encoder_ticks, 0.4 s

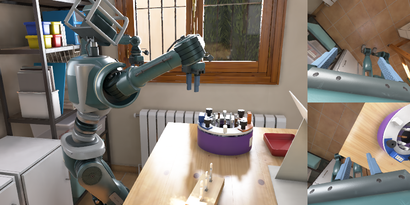R joints 131 49 -113 109 -62 91 52, 407 -220 196, -1 0 -100, 4 -100 0, 42. L joints -20 124 29 112 122 -83 34, 384 324 186, 0 0 -100, 0 -100 0, 110. Torso joints 399. Base. Camera -310 -1176 465, 46 85 -27, 88 -48 -3
3541,2607,757,3283,1339,3084,2636,42,1824,3462,2378,3321,3434,1103,2440,110,399,0,0,2048

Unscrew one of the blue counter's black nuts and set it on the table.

3598,2666,665,3289,1328,3074,3100,42,1824,3462,2378,3321,3433,1104,2440,110,399,0,0,2048
